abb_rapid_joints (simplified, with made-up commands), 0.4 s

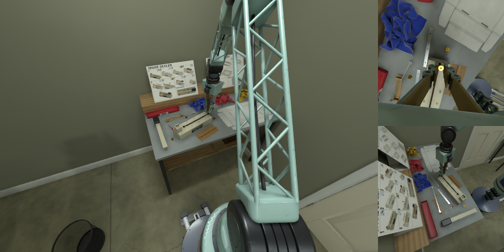R joints 21 45 99 -1 36 50, 781 -284 130, 0 -1 -100, -94 -35 0, 18. Torso joints 161. Camera 55 180 792, 65 -26 -71, -37 -93 0
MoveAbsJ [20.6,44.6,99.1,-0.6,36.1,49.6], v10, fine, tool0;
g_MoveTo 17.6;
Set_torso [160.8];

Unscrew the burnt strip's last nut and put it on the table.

MoveAbsJ [25.5,44.1,102.7,-0.1,33.3,48.1], v200, fine, tool0;
g_MoveTo 9.7;
